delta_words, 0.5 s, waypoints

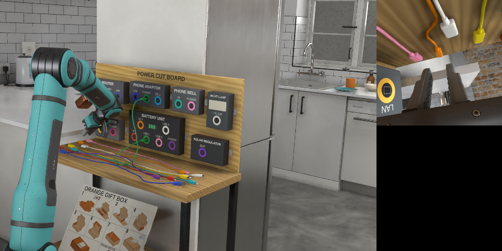R -435 485 2122, -55 65 53, -69 0 -72, 22. Camera 545, 1 20 98, 100 -4 0

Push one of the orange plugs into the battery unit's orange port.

R left 25 down 28 away 23 tipaway 4 ccw 1 tipleft 4
